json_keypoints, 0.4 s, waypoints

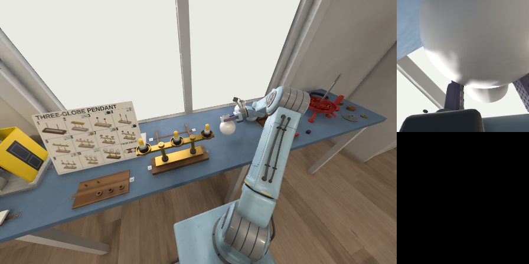R 565 -194 988, 27 91 -33, -78 40 48, 50. Base. Camera 18 158 1478, 69 -23 -69, -32 -95 0
{"arm": {"points": [533.1, -302.3, 1026.8, 592.4, -207.6, 970.9, 537.9, -179.5, 1004.4]}, "base": [0.0, 0.0, 0.000]}

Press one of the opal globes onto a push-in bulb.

{"arm": {"points": [503.2, -264.1, 1075.9, 541.9, -160.0, 1023.6, 531.6, -144.8, 1071.7]}, "base": [0.0, 0.6, 0.000]}
